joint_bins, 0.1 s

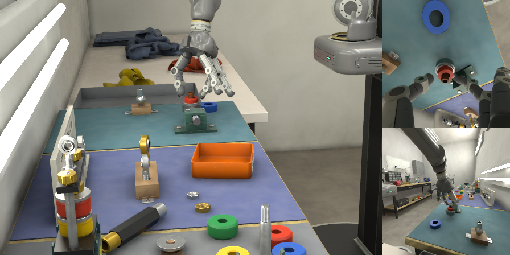R joints 27 33 41 114 -24 31 -123, 599 128 945, 20 26 -94, -71 70 5, 55, tips 0 -42 175, 30 116 165, 0 37 178, -30 114 165. Torso joints 770. Camera 839 1959 1399, -12 -95 -29, -99 14 -3

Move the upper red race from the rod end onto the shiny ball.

128 128 128 128 128 128 128 92 128 128 128 128 130 127 128 128 128 128 129 127 128
